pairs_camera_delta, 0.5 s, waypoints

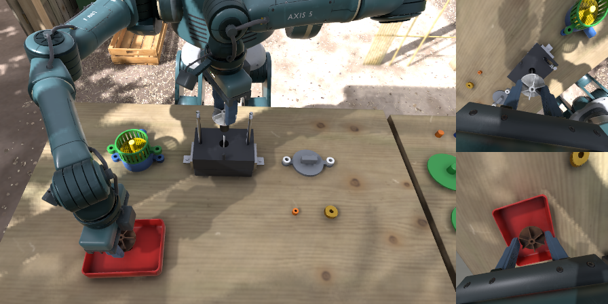R -212 169 588, -3 59 81, 2 -81 59, 52. L -7 -85 617, -2 57 82, -49 -72 49, 38. Base. Camera 640, 2 -58 -81

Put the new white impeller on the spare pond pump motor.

R: position x=+0 y=-1 z=-1 rotation rx=+0.1 ry=-0.1 rz=+0.0 grip=+1 | L: position x=-1 y=+17 z=+26 grip=-2 | base forward=+0 left=+0 turn_left=+0.0
